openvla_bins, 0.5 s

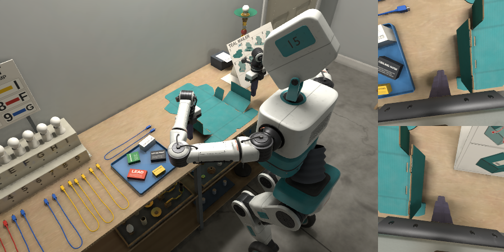R 380 -191 1689, 5 72 70, 75 -49 45, 0. L 5 55 1466, 6 71 70, 75 -49 44, 0. Base. Camera 1858, -6 -72 -69

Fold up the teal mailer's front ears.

145 182 101 128 128 128 0 184 158 123 128 128 128 1 128 128 128
